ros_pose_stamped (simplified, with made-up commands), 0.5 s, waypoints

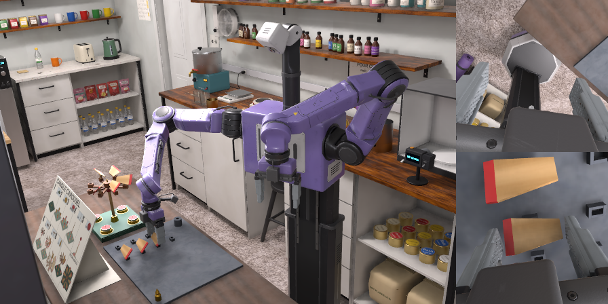R 429 -364 54, -1 0 -100, -27 -96 0, 72. L 424 183 358, 0 0 -100, 25 -97 0, 94. Base. Camera 1396 832 987, -71 -60 -38, -62 78 -7
right_pose: {position: {x: 0.4295, y: -0.3636, z: 0.0535}, orientation: {x: 0.990, y: -0.139, z: -0.003, w: 0.001}}
right_gripper: {position: 0.0718}
left_pose: {position: {x: 0.4238, y: 0.1830, z: 0.3576}, orientation: {x: -0.992, y: -0.125, z: 0.002, w: 0.000}}
left_gripper: {position: 0.0940}
base: {forward: 0.0000, left: 0.0000, turn_left: 0.000}

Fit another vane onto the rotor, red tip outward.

right_pose: {position: {x: 0.4290, y: -0.3633, z: 0.0484}, orientation: {x: 0.990, y: -0.139, z: -0.002, w: 0.001}}
left_pose: {position: {x: 0.4236, y: 0.1831, z: 0.3576}, orientation: {x: -0.992, y: -0.125, z: 0.002, w: 0.000}}
